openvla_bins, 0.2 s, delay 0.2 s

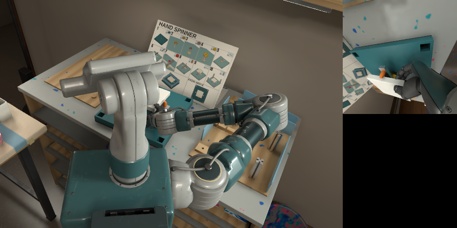R -65 -24 1112, -25 -67 70, -17 75 64, 12, tips 16 33 124, 25 59 125, 6 60 125, -10 43 56, -22 42 51. Base. Camera 1708, 9 -72 -68

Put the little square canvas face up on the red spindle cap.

127 131 130 128 128 128 1 128 128 128 128 128 128 128 128 128 128 128 128 128 128 128 128 128 128
